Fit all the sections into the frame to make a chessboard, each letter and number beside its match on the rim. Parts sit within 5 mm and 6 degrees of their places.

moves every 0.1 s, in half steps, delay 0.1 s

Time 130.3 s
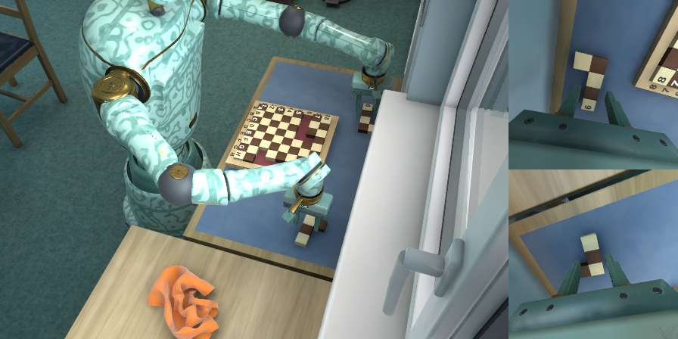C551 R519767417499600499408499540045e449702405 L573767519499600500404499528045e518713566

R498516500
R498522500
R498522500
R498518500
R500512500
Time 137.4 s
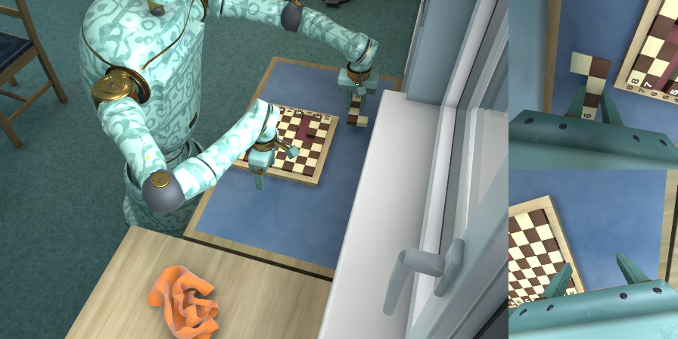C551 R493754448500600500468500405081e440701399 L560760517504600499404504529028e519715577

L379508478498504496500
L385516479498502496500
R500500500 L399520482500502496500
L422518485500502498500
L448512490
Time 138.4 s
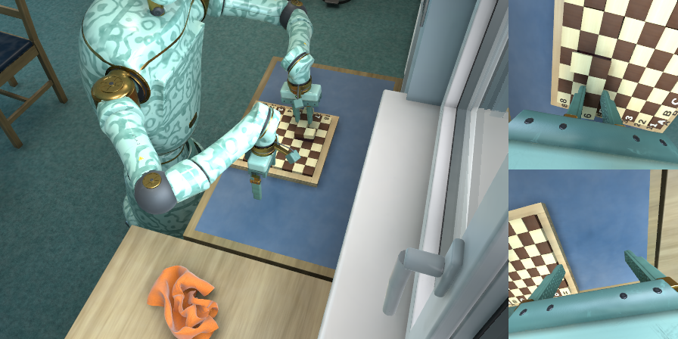C551 R493753444499600499468499405110e438700398 L523764509510599496406511532028e519719583

hold
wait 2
L500502500
L500506502
L498508502498502500500
L498506500
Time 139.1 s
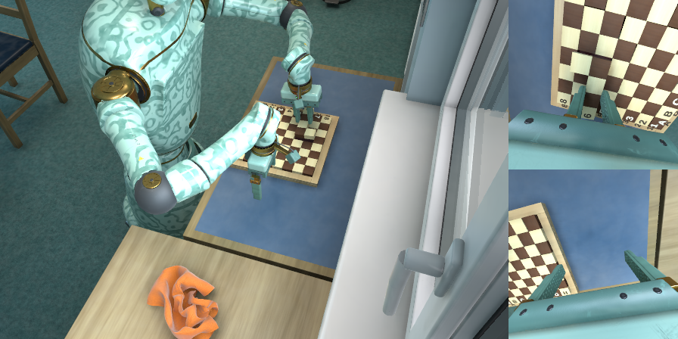C551 R493753444499600499468499405110e438700398 L524765509510599496406511532028e518720583

L494504497
L491502493502500502500
L493504495506500513500
L500506498507498521500
L502506500504500516500
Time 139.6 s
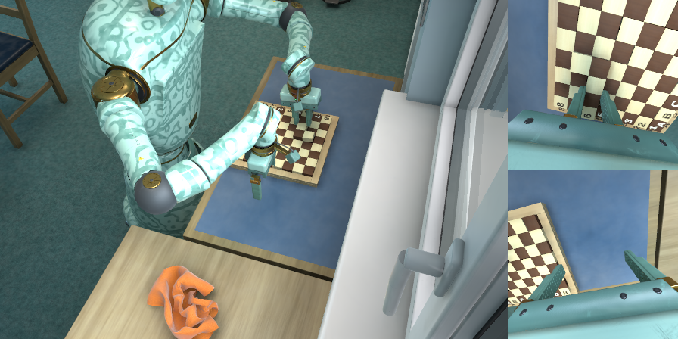C551 R493753444499600499468499405110e438700398 L522766509506600497406507533028e518720582

L500504500
L498506500500500500500
L498508500
L500506502
hold
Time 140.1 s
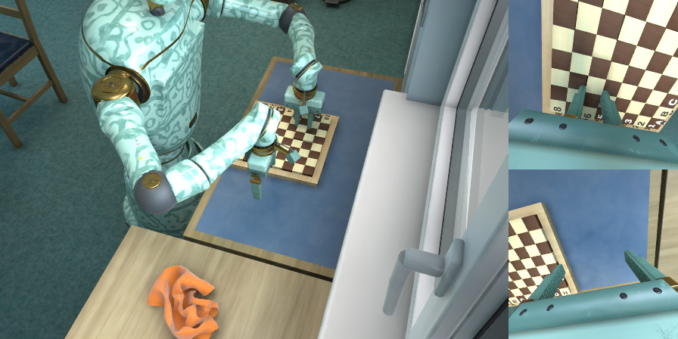C551 R493753444499600499468499405110e438700398 L523768508499600499406500533028e518721581

hold
hold
hold
L500500502500500500510
L500500502500500500508
hold
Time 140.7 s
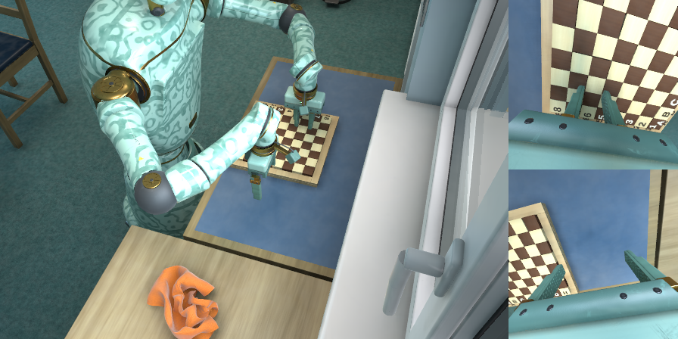C551 R493753444499600499468499405110e438700398 L523769509499600499406500533038e518721581

hold
L498496502500502500500
L499484510500510500500
L503472522500522500500
L507464541500540500500
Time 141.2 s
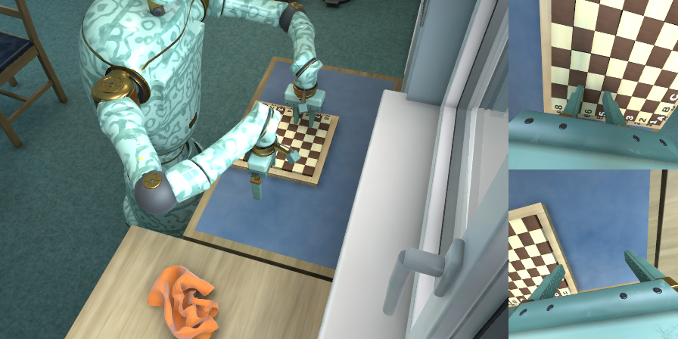C551 R493753444499600500468499405110e438700398 L523766510499600499408500538036e518720582

L509462559500556500540
L511462579502574500540e496498567
L513464593502590500540
L515468597500596500533
L515472597500594500500
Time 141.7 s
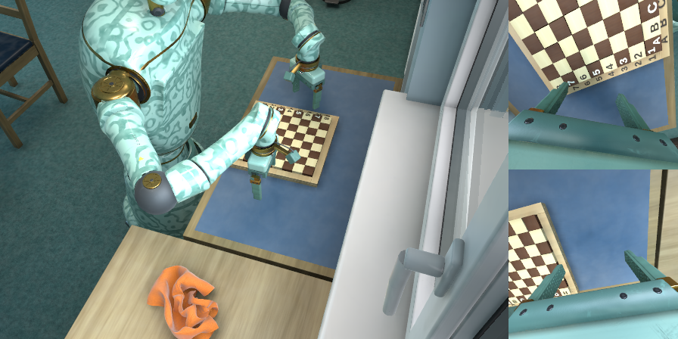C551 R493753444499600500468499405110e438700398 L526757530500600499450501586102e517718598

L513478589502584500500
L511484573502570500500
L508490551500550500500
L506494532500530500500
L502496516502514500500
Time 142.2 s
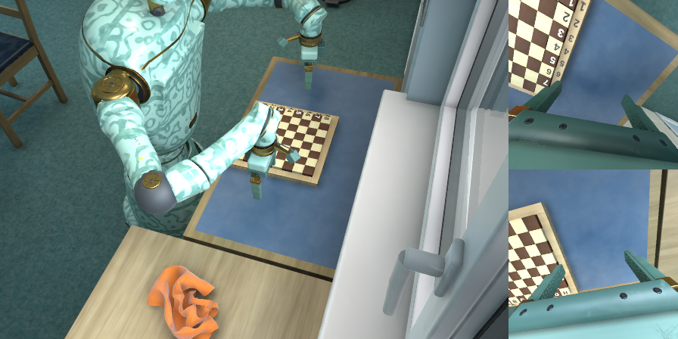C551 R493753444499600500468499405110e438700398 L529752549500600499511501599110e511719615

Le500492504
L498500500500500500500
hold
hold
hold
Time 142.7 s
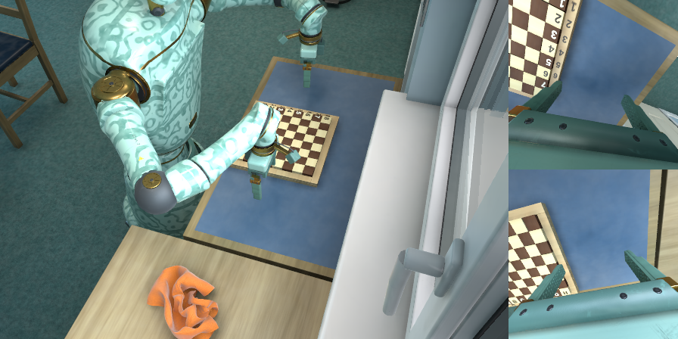C551 R493753444499600499468499405110e438700398 L529752550500600499515501599110e511718617

hold
hold
hold
hold
hold
